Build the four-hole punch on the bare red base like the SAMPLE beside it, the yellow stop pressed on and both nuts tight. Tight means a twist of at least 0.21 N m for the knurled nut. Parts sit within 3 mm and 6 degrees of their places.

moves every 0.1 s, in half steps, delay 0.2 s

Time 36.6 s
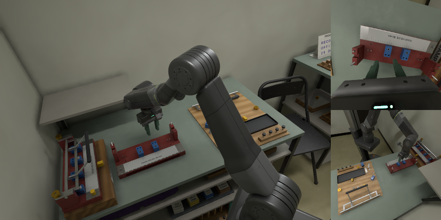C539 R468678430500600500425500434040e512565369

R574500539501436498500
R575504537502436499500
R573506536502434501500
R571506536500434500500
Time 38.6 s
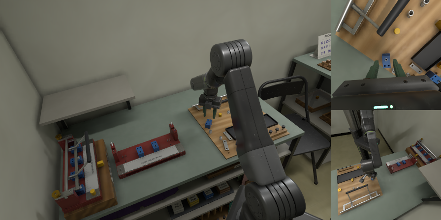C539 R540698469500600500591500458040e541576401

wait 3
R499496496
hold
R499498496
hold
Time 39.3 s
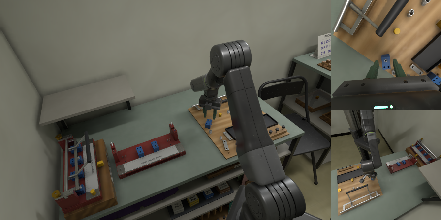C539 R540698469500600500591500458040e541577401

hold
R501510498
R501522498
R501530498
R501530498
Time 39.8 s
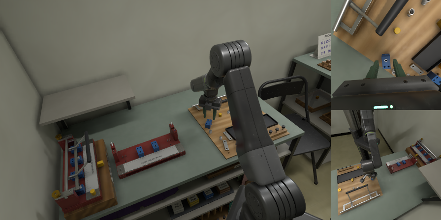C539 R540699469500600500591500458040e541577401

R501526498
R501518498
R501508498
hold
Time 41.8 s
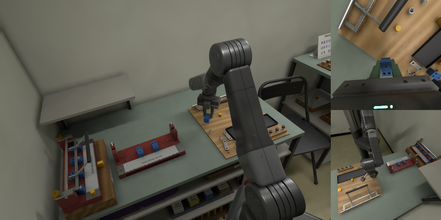C539 R537693467500600500590500457027e540573397

R397448440499556502500
R394466441499564502500
R398480442499568502500
R404490444500570500500
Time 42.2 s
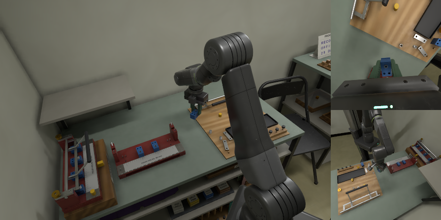C539 R518678457500600500575500434027e534564383

R408494445500570500500
R410496446499568502500
R413498449499568502500
R413500449499568502500
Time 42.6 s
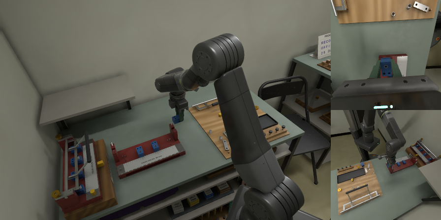C539 R496675445501600501533500406027e525562375

R413502449499570502500
R413502449499570502500
R413502449500568500500
R409502448500568500500
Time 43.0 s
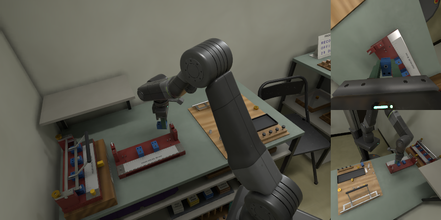C539 R477676435500600500483500401027e517563370

R405502447499570502500
R400506443499570502500
R397514440499568502500
R396528442502562501500
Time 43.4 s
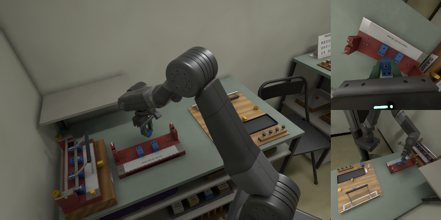C539 R458677424500600500437500422027e508566365

R403544446502554501500
R427558457499534502500
R454564472
R477556487
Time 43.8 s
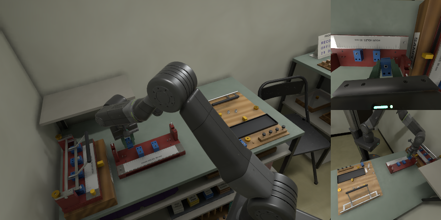C539 R436683411501600501409501458027e494574361

R491540495
R501520498
hold
hold
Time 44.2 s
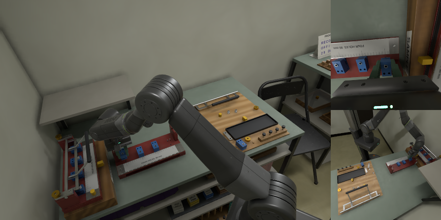C539 R429695408500600500407500463027e487581361

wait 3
R502498501
R504498501
hold
R502496501
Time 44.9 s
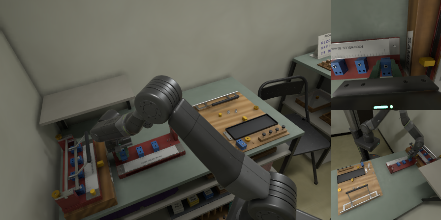C539 R429696407500600500407500463027e487581361

hold
hold
R502500499
R502504499
R502506501
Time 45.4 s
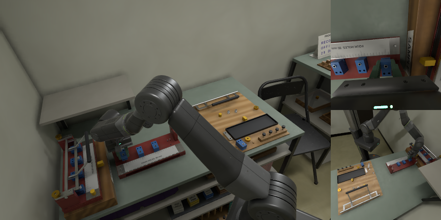C539 R429696408500600500407500463027e487581361

R502506501
R502506499
R501508498
R501508498
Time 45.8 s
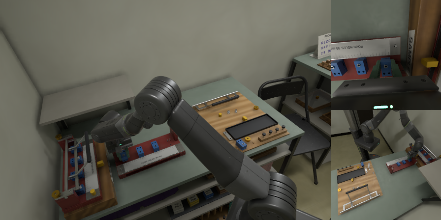C539 R429698408500600500407500463027e486582362

R502508501
R502506501
R502506501
R501504498
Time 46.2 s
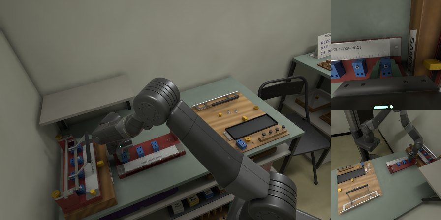C539 R429701408500600500407500463027e485583362

hold
R502498499
hold
hold
R502500501500502500510
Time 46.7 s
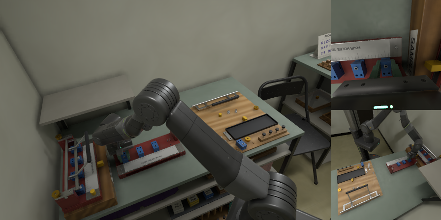C539 R429702408500600500407500463027e485584362

R502500501500502500509
hold
hold
hold
R501498498
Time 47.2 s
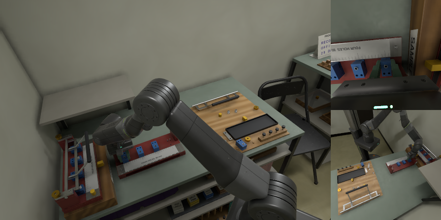C539 R429702408500600500407500464027e485584362

hold
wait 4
R506474500
R515450500
R539436503
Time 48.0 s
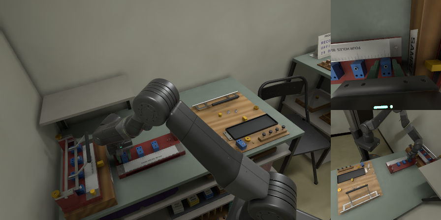C539 R429702408500600500407500464036e485584362

R567440505500498500497
R600454509
R621472509
R630488512501498498500
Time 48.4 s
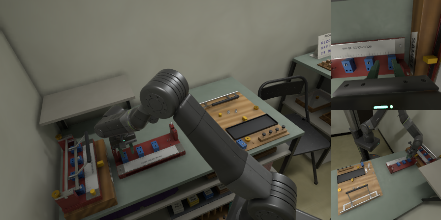C539 R437690409499600500407500463036e493575361

R633498510
R633504510500498500500
R633504510500498500500
R633504510501496498500
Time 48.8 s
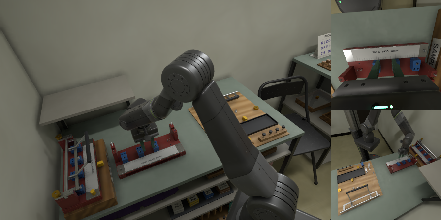C539 R463687411500600501408500462033e508564361

R631506510
R630506512501498498500
R632504512500498500500
R633504510500496500500
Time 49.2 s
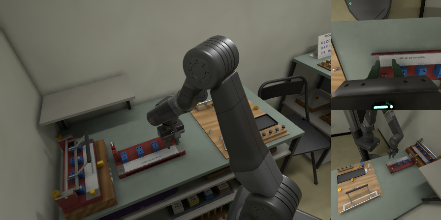C539 R491688414500600500408500460033e521558363

R633506509
R631504510501498498500
R630504512501498498500
R632506512501498498500
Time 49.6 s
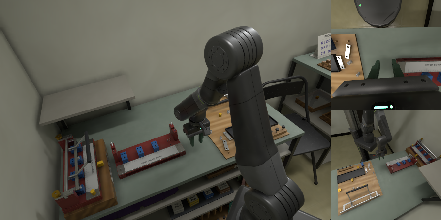C539 R520690416499600500409499458033e534555366

R632506512501498498500
R628504511501498498500
R622506511501498498500
R606514509
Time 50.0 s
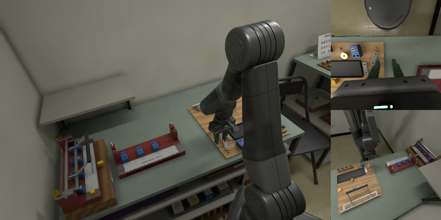C539 R548691419499600500410499457033e547554370

R585522509501498498500
R555528506
R528530504
R511520499
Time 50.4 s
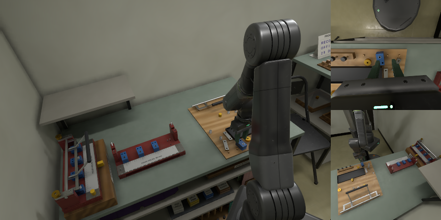C539 R570694421499600500410499455033e557556375

hold
hold
hold
hold
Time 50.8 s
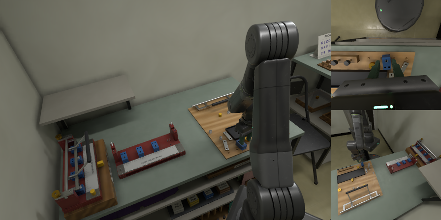C539 R574698421500600500411500455033e559558380

hold
R498500499
R496500499
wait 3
R501512498
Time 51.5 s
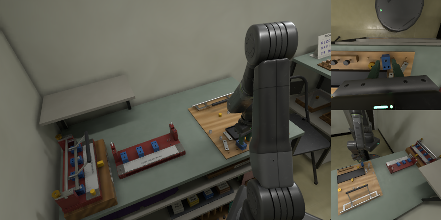C539 R574699421500600500411500455033e559558380

R499524498
R498530499
R498530499
R501526498
